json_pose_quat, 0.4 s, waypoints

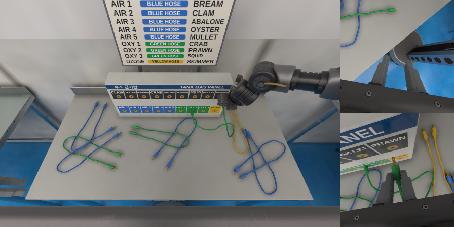R 601 -258 202, 46 4 -88, -1 -100 -4, 14. L 222 491 236, 9 -54 -84, -75 -59 30, 30. Base. Head 0 54. Camera 124 1 791, 58 0 -81, 0 -100 0
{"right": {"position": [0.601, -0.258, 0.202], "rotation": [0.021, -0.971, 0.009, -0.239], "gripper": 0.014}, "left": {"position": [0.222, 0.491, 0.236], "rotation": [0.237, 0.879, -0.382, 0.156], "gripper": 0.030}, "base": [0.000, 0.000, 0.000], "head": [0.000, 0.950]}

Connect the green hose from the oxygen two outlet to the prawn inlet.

{"right": {"position": [0.604, -0.259, 0.197], "rotation": [0.021, -0.971, 0.008, -0.238], "gripper": 0.000}, "left": {"position": [0.221, 0.491, 0.236]}, "head": [-0.002, 0.952]}
